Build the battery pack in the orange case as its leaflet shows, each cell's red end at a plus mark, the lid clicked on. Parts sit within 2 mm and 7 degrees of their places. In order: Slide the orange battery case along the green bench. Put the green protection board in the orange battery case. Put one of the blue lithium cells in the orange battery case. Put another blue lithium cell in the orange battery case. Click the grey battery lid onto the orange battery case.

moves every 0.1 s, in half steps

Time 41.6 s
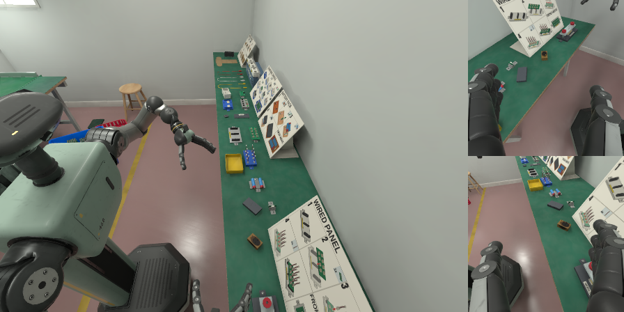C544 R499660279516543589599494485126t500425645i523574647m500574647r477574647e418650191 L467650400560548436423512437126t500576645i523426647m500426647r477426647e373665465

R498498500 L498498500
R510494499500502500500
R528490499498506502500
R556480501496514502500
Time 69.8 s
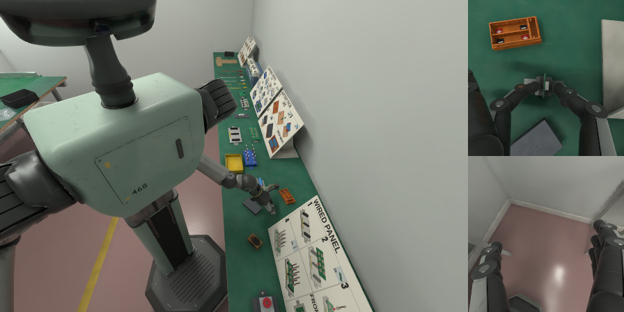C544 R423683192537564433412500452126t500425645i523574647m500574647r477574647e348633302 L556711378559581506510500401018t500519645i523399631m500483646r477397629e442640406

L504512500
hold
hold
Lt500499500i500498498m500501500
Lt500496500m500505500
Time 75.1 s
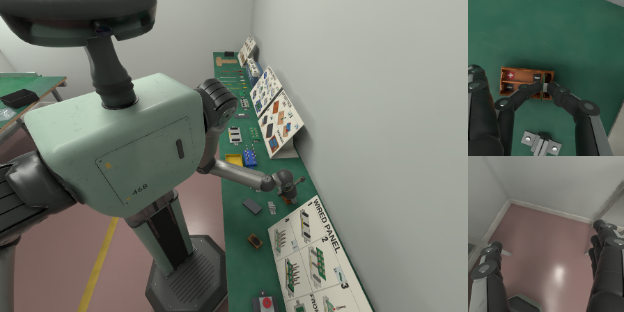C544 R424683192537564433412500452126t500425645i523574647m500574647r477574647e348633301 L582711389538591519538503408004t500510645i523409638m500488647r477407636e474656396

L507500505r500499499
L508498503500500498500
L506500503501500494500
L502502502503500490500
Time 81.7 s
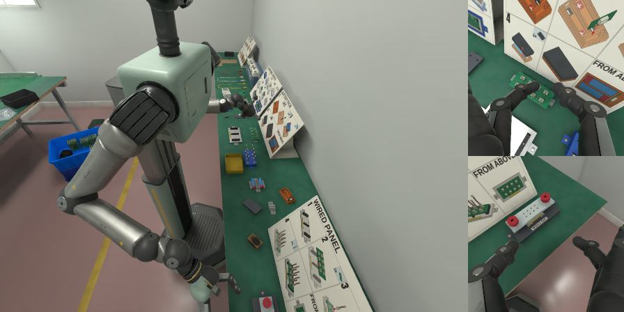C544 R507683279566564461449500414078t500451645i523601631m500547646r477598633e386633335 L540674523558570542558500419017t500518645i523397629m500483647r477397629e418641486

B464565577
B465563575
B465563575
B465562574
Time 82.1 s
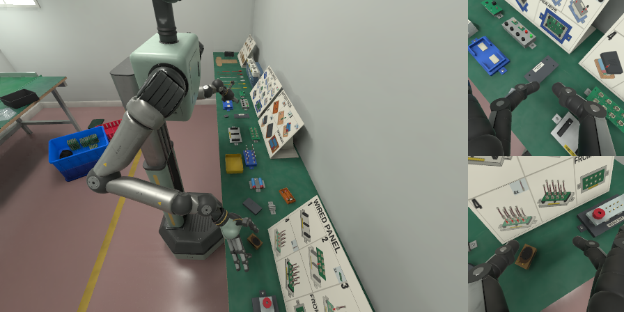C544 R527683328573564477470500405078t500451645i523601631m500547646r477598633e396633355 L503674574547570554576500434017t500518645i523397629m500483647r477397629e392641509

B467559571
B469556568
B471553563
B473550559
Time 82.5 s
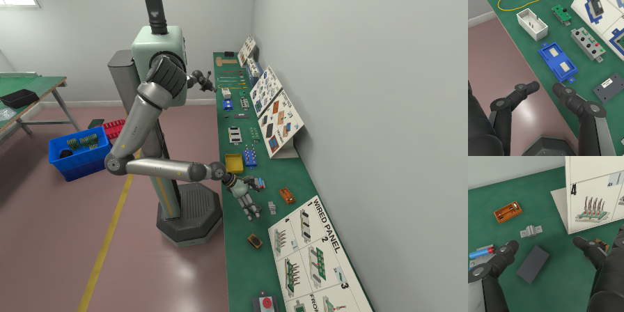C544 R534683370576564490488500401078t500451645i523601631m500547646r477598633e401633374 L465674607536570562586500449017t500518645i523397629m500483647r477397629e366641524

B475548556
B478542549
B480537544
B483532539
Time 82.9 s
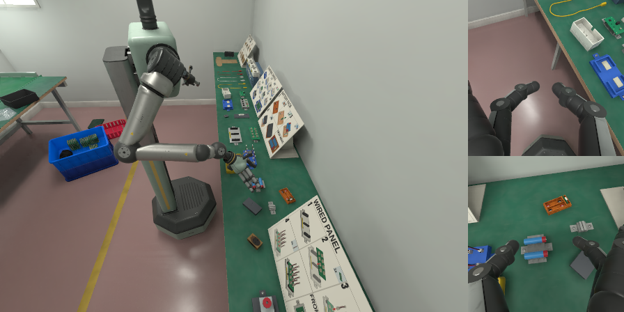C544 R533683410577564504505500400078t500451645i523601631m500547646r477598633e402633389 L424674632525570567594500465017t500518645i523397629m500483647r477397629e344641532

B487527531
B489522525
B492515518
B496509511
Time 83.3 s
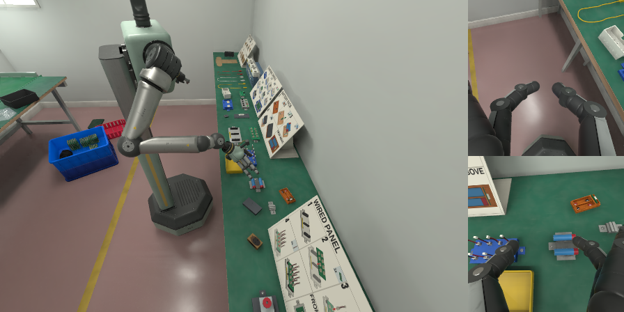C544 R531683427576564510513500401078t500451645i523601631m500547646r477598633e402633396 L405674639520570569596500472017t500518645i523397629m500483647r477397629e332641534

hold
hold
hold
hold
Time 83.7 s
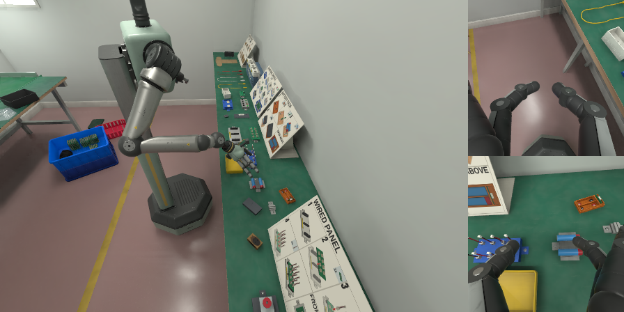C544 R531683430576564511514500401078t500451645i523601631m500547646r477598633e402633397 L403674640519570569596500474017t500518645i523397629m500483647r477397629e331641534

hold
hold
hold
hold
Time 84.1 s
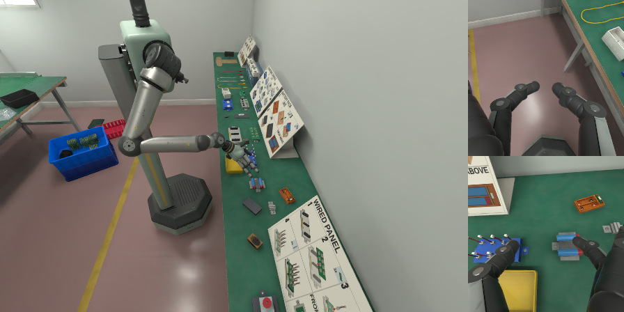C544 R531683430576564511514500401078t500451645i523601631m500547646r477598633e402633397 L403674640519570569596500474017t500518645i523397629m500483647r477397629e331641534

R500498500
R502488496
R507486489
R515520474500502500500
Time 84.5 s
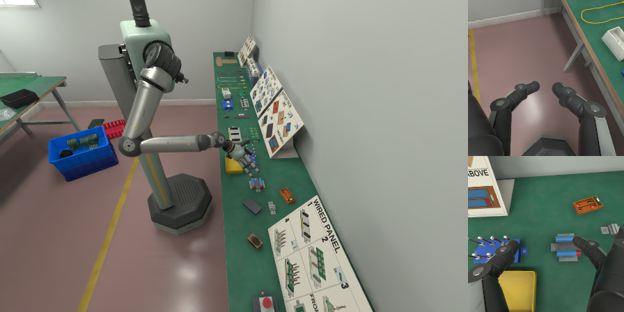C544 R531681428576564511514500401078t500451645i523601631m500547646r477598633e402633396 L403674640519570569596500474017t500518645i523397629m500483647r477397629e331641534

R521562460
R526584455500504500500
R524586455500504500500e527522511
R518572464500504500500e523516507
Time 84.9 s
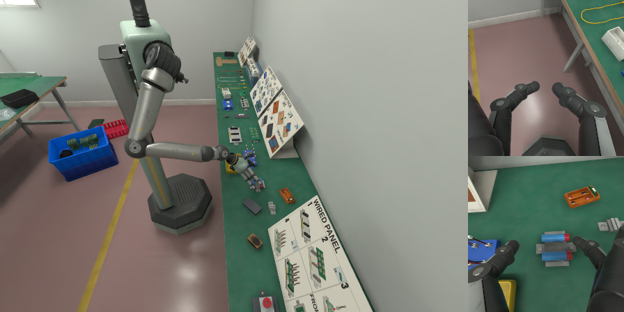C544 R536695420576564509512500401078t500451645i523601631m500547646r477598633e407637398 L403674640519570569596500474017t500518645i523397629m500483647r477397629e331641534

R511546477
R505522489
R500506498
hold
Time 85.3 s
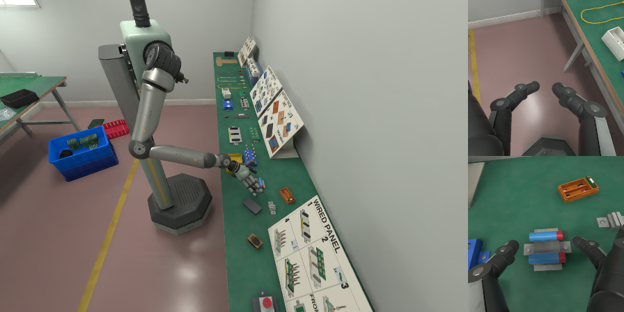C544 R539704415576564508511500401078t500451645i523601631m500547646r477598633e409638399 L403674640519570569596500474017t500518645i523397629m500483647r477397629e331641534

hold
R512512501
R522526503
R526528505
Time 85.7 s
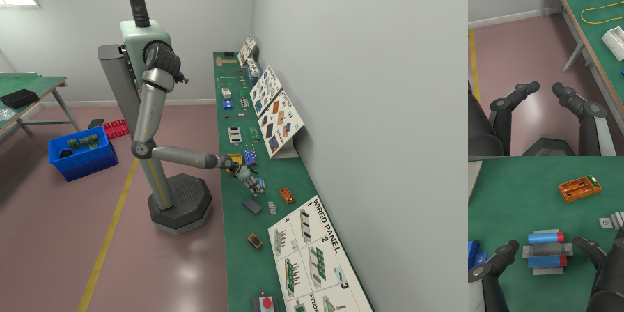C544 R541707416576564508511500401078t500451645i523601631m500547646r477598633e412640400 L403674640519570569596500474017t500518645i523397629m500483647r477397629e331641534

R522526505
R516522502
R510516501
R506508503
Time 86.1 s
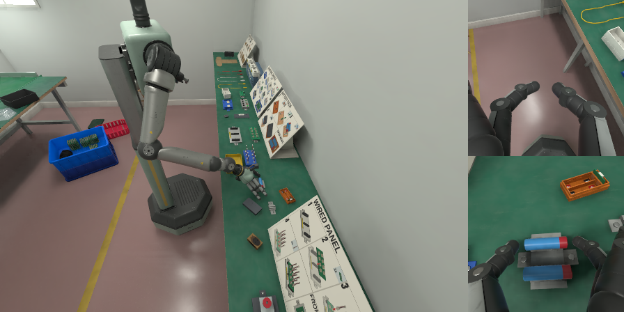C544 R545712416576564508511500401078t500451645i523601631m500547646r477598633e417643402 L403674640519570569596500474017t500518645i523397629m500483647r477397629e331641534

R502500502
hold
R498500500t500502500i500502498m500498500
Rt500505500m500494500
Rt500508500m500491500
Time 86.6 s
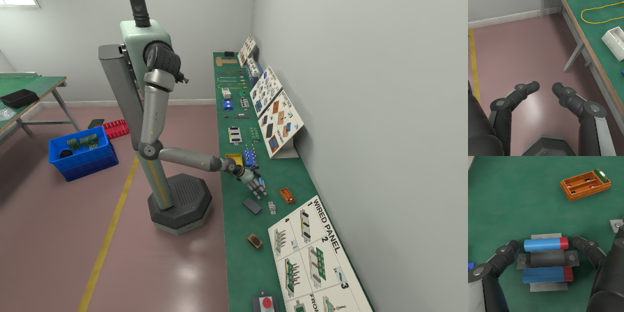C544 R545712416576564508511500401075t500452645i523600631m500545646r477598633e417643402 L403674640519570569596500474017t500518645i523397629m500483647r477397629e331641534

Rt500511500m500489500
Rm500495500
Rt500499500m500495500
Rt500502500i500502498m500494500r500504496
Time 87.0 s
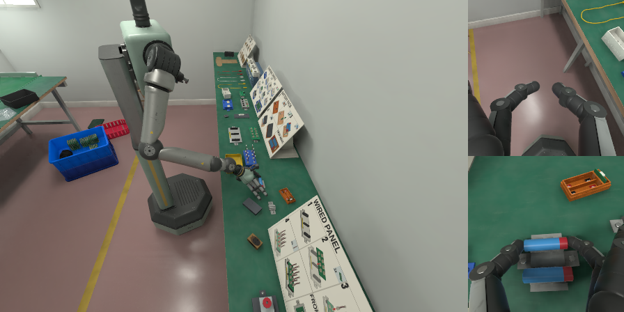C544 R545712416576564508511500401062t500459645i523600632m500539647r477598633e417643402 L403674640519570569596500474017t500518645i523397629m500483647r477397629e331641534

Rt500507499i500499500m500487498r500501499
Rt500512499i500496503m500483497r500498502
Ri500494504r500496503
Rt500513499i500495503m500483497r500495503
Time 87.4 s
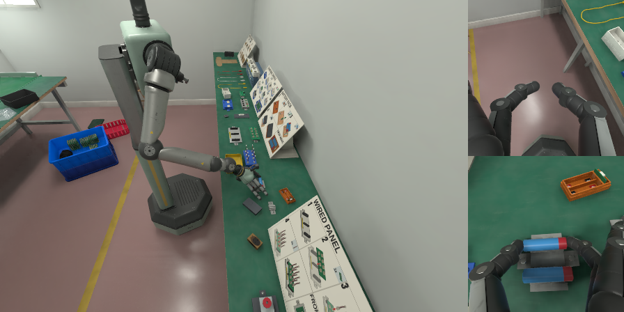C544 R545712416576564508511500401060t500459645i523594636m500536646r477596635e417643402 L403674640519570569596500474017t500518645i523397629m500483647r477397629e331641534

Ri500498502r500495503
Rr500493504
Ri500501499m500482497r500493504
hold
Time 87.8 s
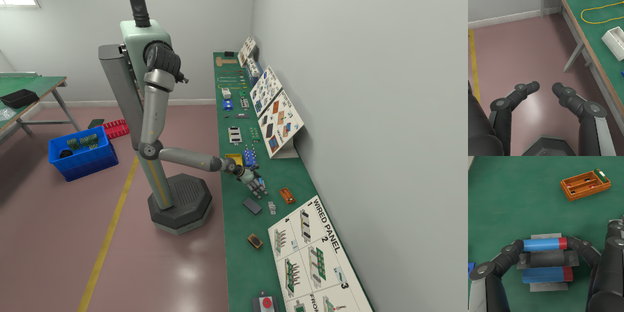C544 R545712416576564508511500401060t500459645i523589640m500537646r477589639e417643402 L403674640519570569596500474017t500518645i523397629m500483647r477397629e331641534

R500496502i500498501r500493504
R500484502i500496502r500493504
R504470497i500496503r500493504
R518458484498496500500i500495502r500495503e514482471
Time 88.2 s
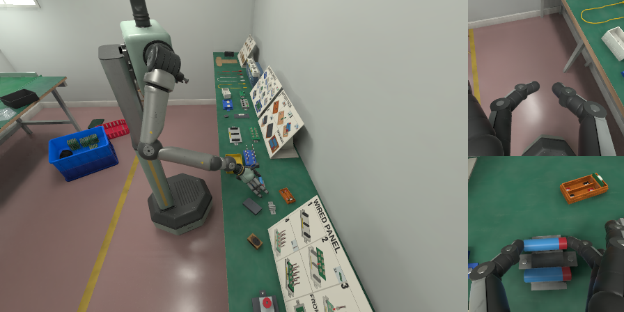C544 R545709416576564508511500401060t500459645i523586642m500537647r477582643e417642401 L403674640519570569596500474017t500518645i523397629m500483647r477397629e331641534

R534454468496490500500i500497501r500496502
R557460446494480497500i500500499
R570478434492472497500i500497501r500499500
R575498432490470497500i500495502r500499500
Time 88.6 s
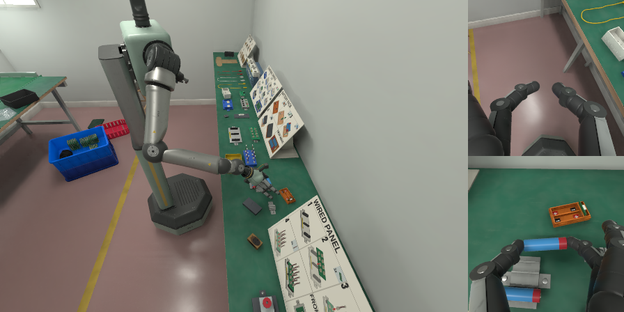C544 R556702406576564515524495403060t500459645i523583643m500537647r477578645e428636392 L403674640519570569596500474017t500518645i523397629m500483647r477397629e331641534

R566514437492474499500
R548516453494484499500
R530510471496492498500e549484492
R512504487e527490495
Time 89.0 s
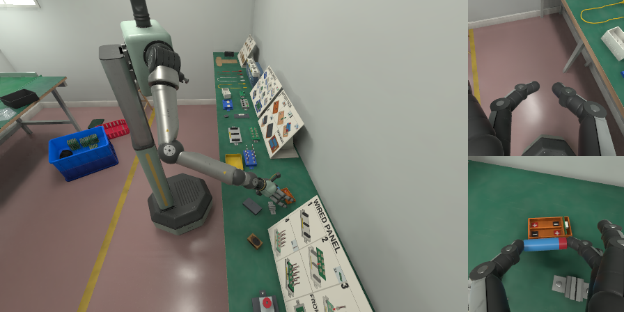C544 R568705395574564523537491408060t500459645i523578645m500537647r477577645e444631388 L403674640519570569596500474017t500518645i523397629m500483647r477397629e331641534

Re510496497
hold
R498498502
R502500502
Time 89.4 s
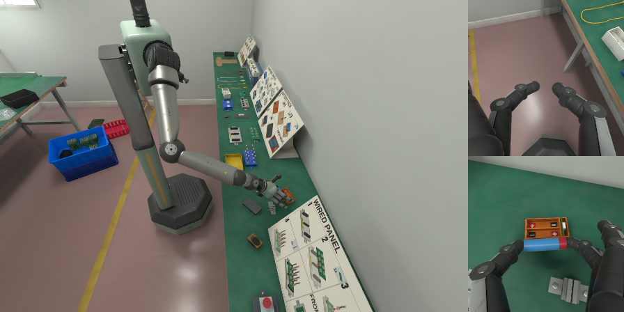C544 R568705395574563523537490408060t500459645i523578645m500537647r477577645e445631388 L403674640519570569596500474017t500518645i523397629m500483647r477397629e331641534

R515502508
R531506514498500502500
R534512516
R527516513498498500500
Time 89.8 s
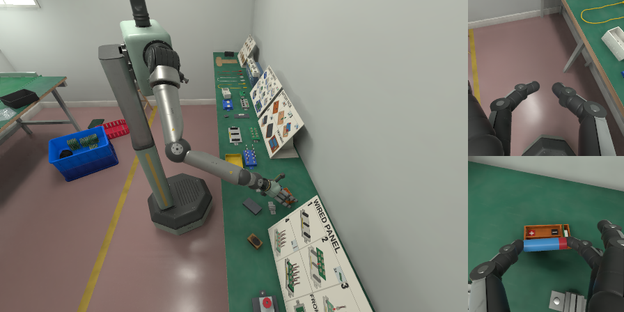C544 R574707397573564522537490408060t500459645i523578645m500537647r477577645e451632390 L403674640519570569596500474017t500518645i523397629m500483647r477397629e331641534

R515518508
R505516505498500500500
R497508506
R495502505
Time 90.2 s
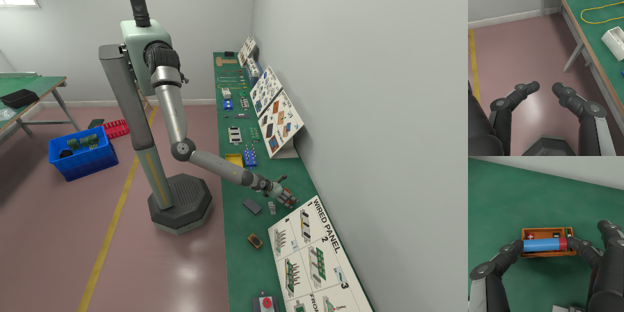C544 R576710398573564522538489408060t500459645i523578645m500537646r477577645e454633393 L403674640519570569596500474017t500518645i523397629m500483647r477397629e331641534

R495502505502500500500
R498502504504500502500t500509499m500486498
R498502502504500502500t500503500m500495500
Rt500499500m500500501
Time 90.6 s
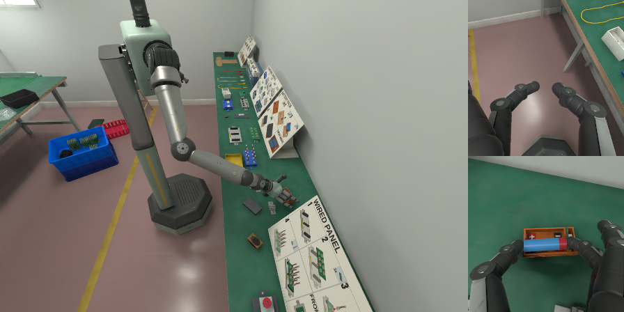C544 R576710398573564523538490408060t500459645i523578645m500537647r477577645e455633393 L403674640519570569596500474017t500518645i523397629m500483647r477397629e331641534

Rm500501500
Rt500499500
Rt500499500m500501499
Rt500497501m500502500
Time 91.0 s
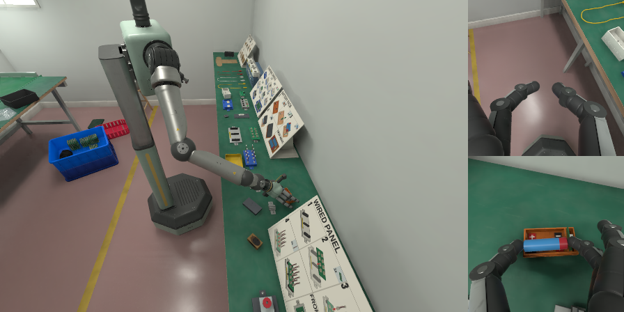C544 R576711399573564523538490408064t500458645i523578645m500539646r477577645e455633393 L403674640519570569596500474017t500518645i523397629m500483647r477397629e331641534

hold
Rt500499500
Rt500501500m500502501
R498502500t500502500m500502501
Rt500503500
Rt500503499
Rt500503499
Rt500503499
hold
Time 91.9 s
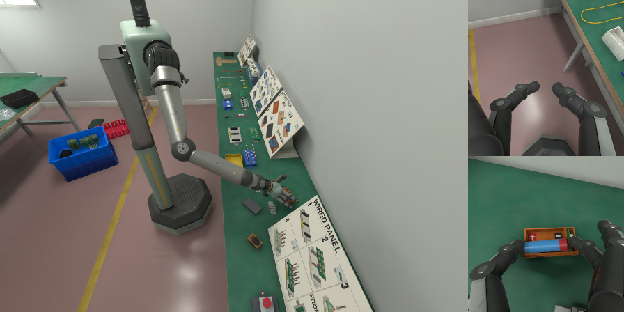C544 R576711399573564523538490408064t500459645i523578645m500542647r477577645e455633393 L403674640519570569596500474017t500518645i523397629m500483647r477397629e331641534

R498500500t500503500
R498488500502500502500
R498476502502500504500
R497474512502500514500m500499500
R491482521503500525500t500495500i500511494m500502500r500511494
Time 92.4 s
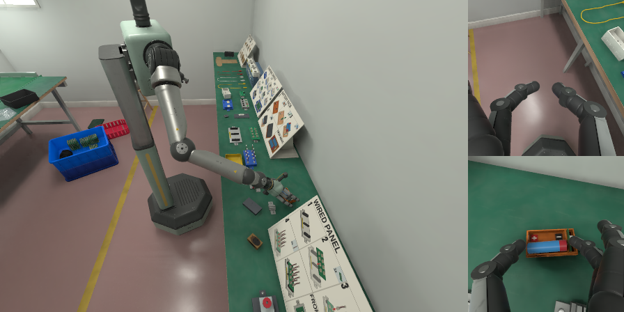C544 R576708400570568524538493408063t500461645i523578645m500542647r477577645e455632391 L403674640519570569596500474017t500518645i523397629m500483647r477397629e331641534

R492490519503500525500t500492500i500517491m500506500r500516491
R492498515502500520500t500491500m500507500r500516490
R495508509501500512500t500493500i500513491r500515490
R497512506t500495499r500509493
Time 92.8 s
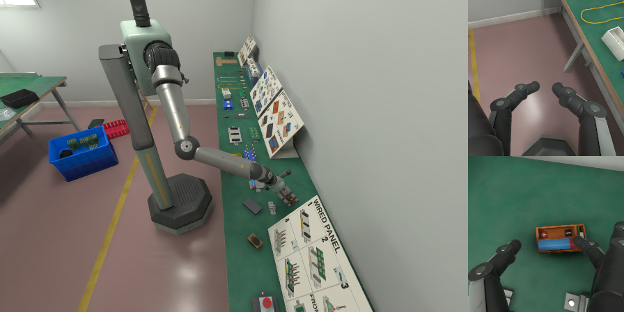C544 R574707403560576524538500408076t500454646i523595636m500547647r477593636e460629391 L403674640519570569596500474017t500518645i523397629m500483647r477397629e331641534

R498512504r500506495
R498510502i500504497r500503497
R496506502t500499500
hold
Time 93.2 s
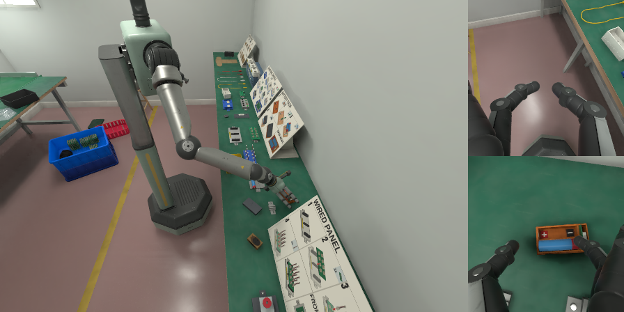C544 R575709403560576524538499408080t500450645i523601631m500549647r477601630e460630392 L403674640519570569596500474017t500518645i523397629m500483647r477397629e331641534

R496496500i500502498m500500499
R496488498502500500500
R495484487505500491500
R491486477508500483500i500503497
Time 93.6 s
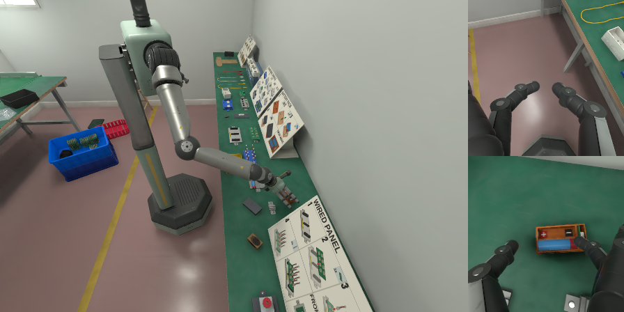C544 R574708402562575525538500408081t500450645i523600631m500549646r477602629e459630391 L403674640518570569596500474017t500518645i523397629m500483647r477397629e331641534

R487492472509500479500
R489492474509500479500m500500501r500501500
R494494485
hold
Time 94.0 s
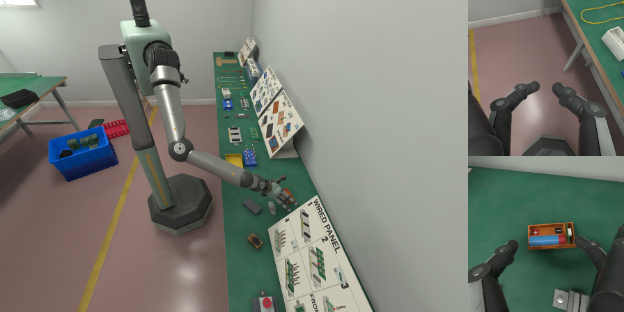C544 R573706397570565529539500408082t500450645i523600631m500549646r477603629e453631390 L403674640519570569596500474017t500518645i523397629m500483647r477397629e331641534

R500498500500502498500
hold
hold
hold
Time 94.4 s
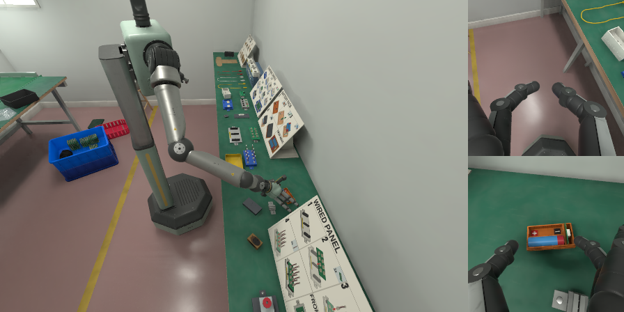C544 R573706397571564529538500407081t500450645i523600631m500549647r477603629e453631390 L403674640519570569596500474017t500518645i523397629m500483647r477397629e331641534

hold
R498498502
R496496502
hold
hold
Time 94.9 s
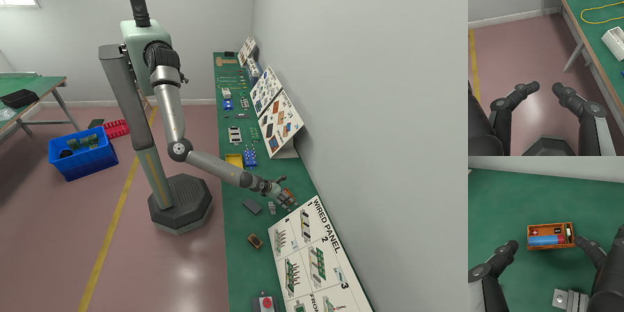C544 R572706397571564529538500407081t500450645i523600631m500549647r477603629e452631390 L403674640519570569596500474017t500518645i523397629m500483647r477397629e331641534

hold
R491486505492494499500t500502500i500502498m500499500
R483476508484486498500m500497500
R472474513470474498500t500506500i500500499m500491500r500497502
R466476516456462497500t500499500i500503497m500500499r500499500e483456458
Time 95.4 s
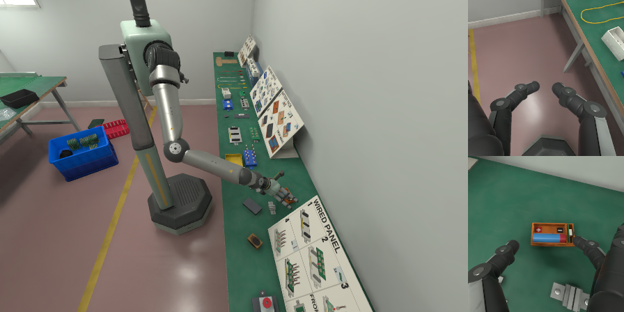C544 R570703398569566529544492411078t500451645i523599632m500547647r477603629e449628386 L403674640519570569596500474017t500518645i523397629m500483647r477397629e331641534

R464480518450454496500t500499500m500501500r500501499
R464482518448448498500t500499500i500504496
R468484516448446500500
R468486516448444500500i500504496m500501500
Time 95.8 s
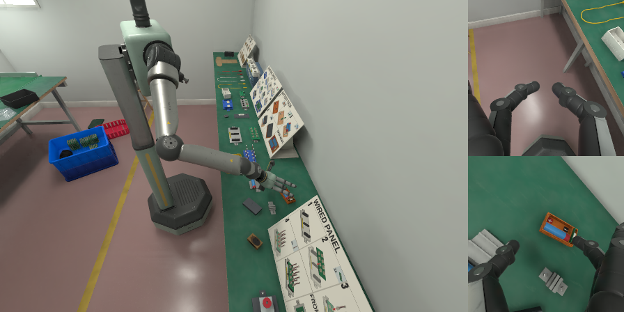C544 R562699402560576524574459447078t500451645i523598633m500547647r477603629e448616377 L403674640519570569596500474017t500518645i523397629m500483647r477397629e331641534

R470490516452444500500i500504496
R470490515454442500500i500507494
R470492515455440503500e537432480
R470494515455440503500i500504496
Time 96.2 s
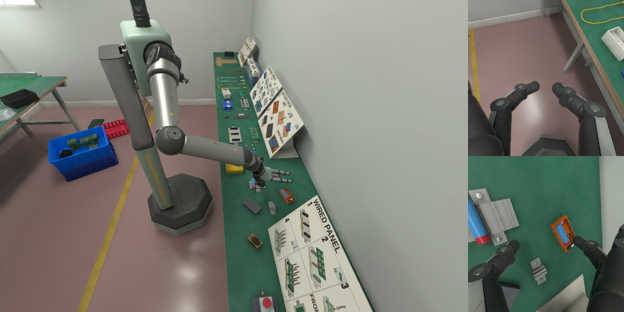C544 R555698405551584519586449499078t500452645i523602630m500547647r477603629e454603372 L403674640519570569596500474017t500518645i523397629m500483647r477397629e331641534

R472494515457438503500i500501499
R472496515461436505500
R472498515463436508500i500503497
R470500516463436508500i500503498
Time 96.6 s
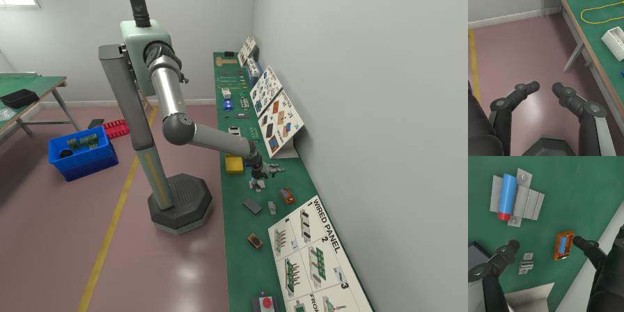C544 R550698407542590514577457548078t500452645i523601631m500547647r477603629e463591371 L403674640519570569596500474017t500518645i523397629m500483647r477397629e331641534

R470498516467434508500e539466509
R468500516469434510500i500501499e539464511
R468500516471432511500e554452519
R466502516473432511500e569436529
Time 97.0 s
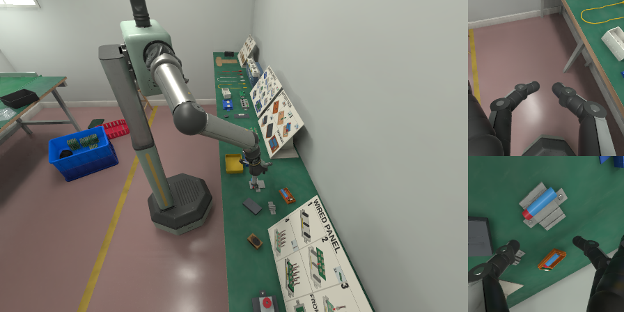C544 R542699411529595508538481591078t500452645i523603629m500547647r477603629e472582374 L403674640519570569596500474017t500518645i523397629m500483647r477397629e331641534

R462506518476436511500
R461506519478440511500
R466504516485454510500
R474502511489468507500
